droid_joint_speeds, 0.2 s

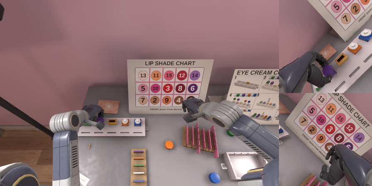R joints 86 60 -109 122 35 -60 34, 403 -228 97, 0 1 -100, 98 20 0, 9, tips 17 30 106, 18 64 108, 7 43 74, -10 40 66, -21 39 60. L joints 15 -8 -5 120 12 -77 -21, 393 207 57, 0 1 -100, -98 20 1, 30, tips 15 -24 124, 23 -70 125, 6 -70 125, -9 -40 60, -21 -40 54. Torso joints 609. Base. Head 0 53. Camera 106 -1 662, 61 0 -80, 0 -100 0

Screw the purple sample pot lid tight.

[0.00, 0.00, 0.00, -0.01, 0.00, 0.00, 0.00, 0.91, 0.000, 0.000, 0.000, 0.000, 0.000, 0.000, 0.000, 0.000, 0.000, 0.000, 0.000, 0.000, 0.000, 0.000, 0.000, 0.15, 0.47, 0.39, -0.39, 1.10, -0.80, -1.80, 0.84, 0.000, 0.000, 0.000, 0.000, 0.000, 0.000, 0.000, 0.000, 0.000, 0.000, -0.003, -0.008, -0.001, -0.004, -0.005, 0.000, 0.000, 0.000, 0.00, 0.00, 0.00]
